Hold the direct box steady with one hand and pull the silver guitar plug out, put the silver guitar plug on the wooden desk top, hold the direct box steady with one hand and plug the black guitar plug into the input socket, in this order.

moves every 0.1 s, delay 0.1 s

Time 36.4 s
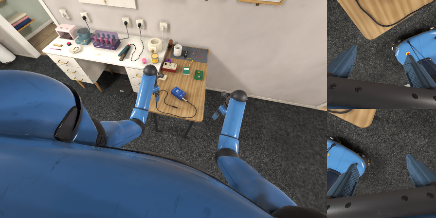C561 R592687338501600503593499537094e564642263 L477679375500600500555500416094e458644301

hold
B501501500
B504503500
B509506500
B513508500
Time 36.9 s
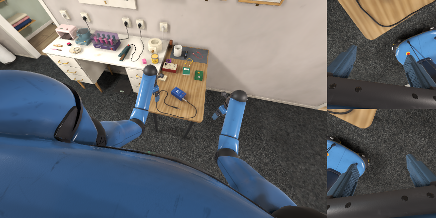C561 R592687338500600503593498537094e564642263 L477679375500600500555500416094e458644301

B517511500
B521514500
B524516500
B527518500
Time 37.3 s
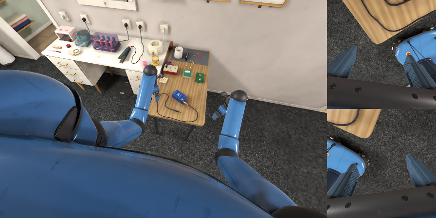C561 R592687338500600503593499537094e564642261 L477679375500600500555500416094e459644299

B529520500
B531521500
B533521500
B534522500
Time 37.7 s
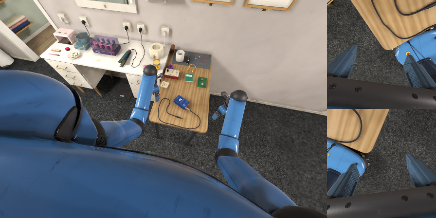C561 R592687338501600503593498537094e565642261 L477679375500600500555500416094e459644299

B534523500
B534523500
B534522500
B532521500
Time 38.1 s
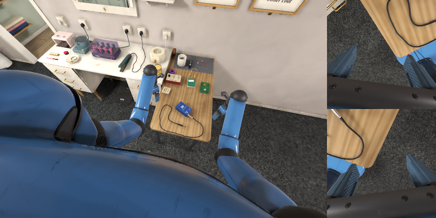C561 R592687338501600503593499537094e565642260 L477679374500600500555500416094e459644298

B530520500
B528519500
B526517500
L500499499 B523515500
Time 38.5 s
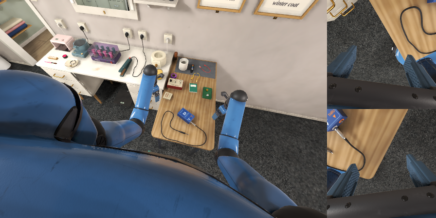C561 R592687338501600503593499537094e564642261 L477679374500600500555500416094e459644299

B519513500
B515510500
B511507500
B507505500
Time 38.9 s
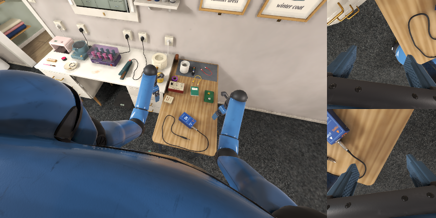C561 R593687338501600502593499537094e565642261 L477679374500600500555500416094e459644299

hold
hold
hold
R499500499500496500500 L503500498500504500500
